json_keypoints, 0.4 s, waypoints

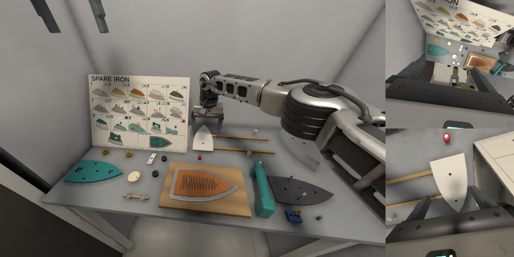R 573 -12 65, 0 0 -100, 1 100 0, 97. L 471 300 417, 0 0 -100, 0 -100 0, 110. Base. Camera 126 8 413, 79 7 -61, 9 -100 0
{"right": {"points": [573.0, -12.2, 184.9, 572.1, -70.5, 64.8, 573.7, 46.7, 65.1]}, "left": {"points": [471.0, 299.8, 537.0, 471.1, 234.8, 417.0, 471.1, 364.8, 417.0]}, "base": [0.0, 0.0, 0.000]}

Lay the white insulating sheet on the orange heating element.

{"right": {"points": [573.2, -12.2, 171.8, 573.1, -70.4, 51.6, 574.3, 46.8, 52.0]}, "left": {"points": [471.1, 300.2, 536.9, 471.1, 235.2, 416.9, 471.1, 365.2, 416.8]}, "base": [0.2, 0.0, 0.000]}
